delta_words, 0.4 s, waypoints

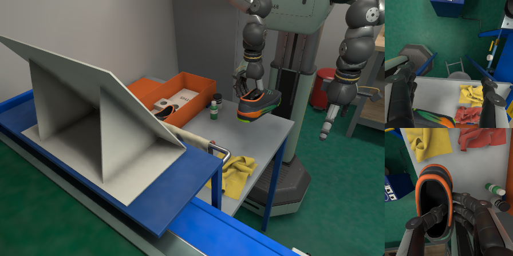R 186 511 842, 0 100 -1, -73 1 68, 4, tips 0 -9 141, 23 12 145, 0 12 145, -23 13 145. L 399 496 641, -1 100 1, -59 0 -81, 126, tips 0 76 145, 23 -74 147, 0 -74 147, -23 -74 147. Base. Camera 711, -3 61 79, 100 5 0

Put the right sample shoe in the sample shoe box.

R left 8 up 18 cw 1 close 4t500522487i500487494m500485494r500486494 L right 0 B500500500
